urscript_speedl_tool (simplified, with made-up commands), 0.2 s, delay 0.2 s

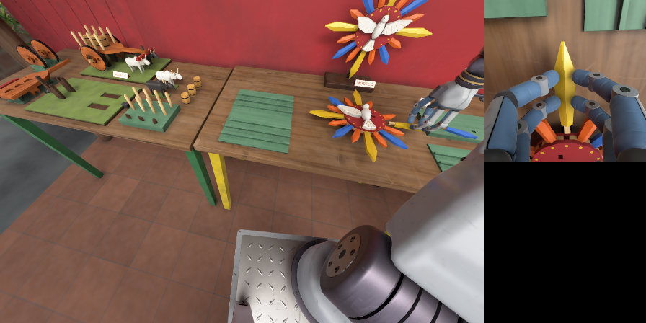R 625 397 433, 0 100 1, -24 1 -97, 14, tips 18 -14 145, 18 16 145, -18 14 145, -18 -14 146. Base. Camera 1299, 0 83 56, 100 0 0

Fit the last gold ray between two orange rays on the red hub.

speedl(in_tool([0.003, 0.002, -0.002, 0.00, 0.00, 0.00]), a=5)
rq_move(255)
set_thumb([0.000, 0.000, 0.000])
set_index([0.000, 0.000, 0.000])
set_middle([0.000, 0.000, 0.000])
set_ring([0.000, 0.000, 0.000])
set_base([0.000, 0.000, 0.00])
